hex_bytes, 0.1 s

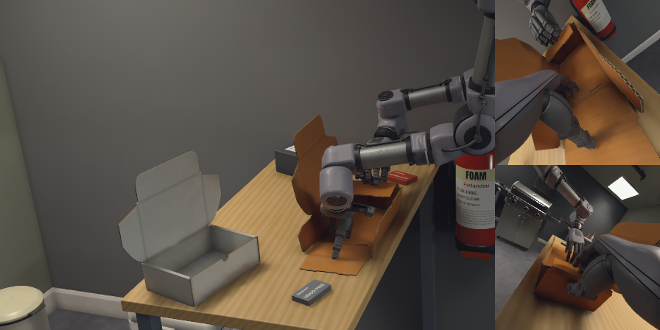R 272 739 1821, -20 84 -51, -50 -53 -68, 30, tips 15 22 125, 23 71 126, 5 65 123, -13 67 121, -33 72 110. L 142 799 1602, -18 98 8, -29 2 -96, 93, tips 13 8 124, 26 -101 124, 5 -98 125, -16 -100 122, -38 -96 106. Base. Camera 1665, -4 34 94, 99 11 0

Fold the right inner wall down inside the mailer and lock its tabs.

7F97DC81B8207FD801ACC8008008008008008008008158088008008008008008007FC80180780080080031A800800800800800800800800800800800800800800800800800800
